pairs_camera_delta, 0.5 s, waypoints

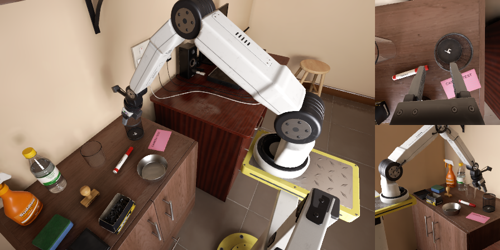R -247 -26 839, -37 50 78, 51 -59 62, 42. Camera 701, 0 -72 -69

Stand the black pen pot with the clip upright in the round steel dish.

position x=-25 y=+39 z=+53 rotation rx=+0.3 ry=-0.1 rz=+0.0
